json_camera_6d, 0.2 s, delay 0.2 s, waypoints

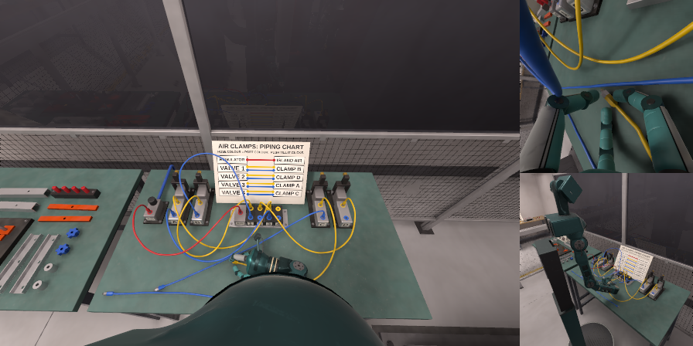R -94 347 810, -76 22 61, 59 62 51, 25, tips 0 -21 152, 18 10 152, -18 10 152. Base. Head 13 51. Camera 868, 0 -63 -78
{"arm": {"position": [-0.094, 0.347, 0.810], "rotation": [0.270, -0.751, 0.603, 0.593, 0.623, 0.510], "gripper": 0.025, "thumb": [0.000, -0.021, 0.152], "index": [0.018, 0.010, 0.152], "middle": [-0.018, 0.010, 0.152]}, "base": [0.000, 0.000, 0.000], "head": [0.225, 0.889]}

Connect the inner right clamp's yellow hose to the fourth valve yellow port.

{"arm": {"position": [-0.095, 0.346, 0.814], "rotation": [0.247, -0.756, 0.606, 0.597, 0.612, 0.519], "gripper": 0.026, "thumb": [0.000, -0.022, 0.152], "index": [0.019, 0.010, 0.153], "middle": [-0.020, 0.011, 0.153]}, "base": [0.000, 0.000, 0.000], "head": [0.227, 0.889]}
